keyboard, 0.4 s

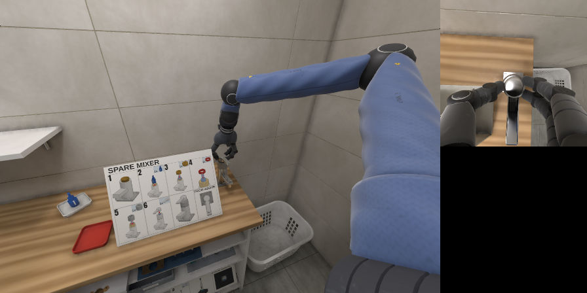R 11 442 707, -10 95 30, 95 0 32, 31, tips 0 -29 175, 15 25 177, -15 25 177. Base. Camera 616, 0 48 88, 100 0 0

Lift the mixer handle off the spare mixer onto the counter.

> r8 s1 x15
